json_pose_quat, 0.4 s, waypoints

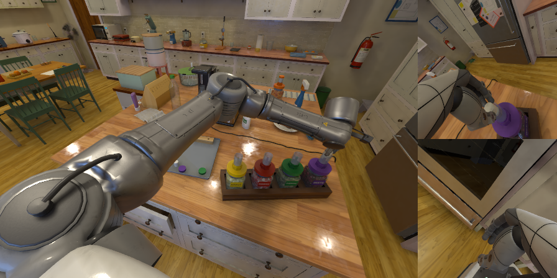R -20 -319 471, 0 1 -100, -93 -37 0, 30, tips 15 28 134, 25 74 135, 6 74 135, -11 74 131. L 773 -79 1152, 1 0 -100, -95 32 -1, 16, tips 16 -34 134, 26 -66 135, 7 -67 135, -11 -47 60. Base. Head 35 40. Camera 124 47 1602, 62 44 -64, 57 -82 0
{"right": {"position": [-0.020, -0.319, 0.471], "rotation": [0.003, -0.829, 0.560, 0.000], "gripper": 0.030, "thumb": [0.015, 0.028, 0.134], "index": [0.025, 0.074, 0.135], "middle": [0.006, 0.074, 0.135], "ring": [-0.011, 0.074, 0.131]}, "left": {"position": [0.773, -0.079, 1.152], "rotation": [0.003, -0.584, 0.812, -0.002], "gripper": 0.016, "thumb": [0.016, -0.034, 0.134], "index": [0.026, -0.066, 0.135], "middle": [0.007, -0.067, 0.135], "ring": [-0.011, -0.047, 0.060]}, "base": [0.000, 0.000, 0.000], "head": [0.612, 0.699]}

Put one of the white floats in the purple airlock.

{"left": {"gripper": 0.019, "thumb": [0.016, -0.032, 0.134], "index": [0.026, -0.068, 0.136], "middle": [0.007, -0.070, 0.135]}}
